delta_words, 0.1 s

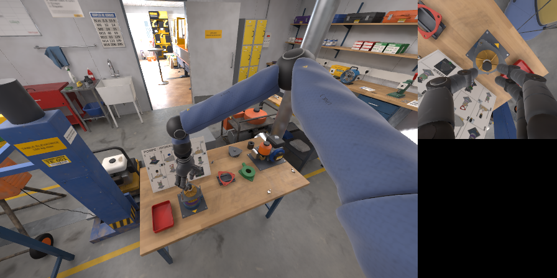R -112 654 436, 0 100 1, -47 1 -88, 37, tips 0 -31 176, 15 29 178, -15 28 178. Base. Camera 883, 0 63 77, 100 0 0

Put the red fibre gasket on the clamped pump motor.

R up 1 tipaway 0 open 1t500500500i500501500m500502500 B500500500
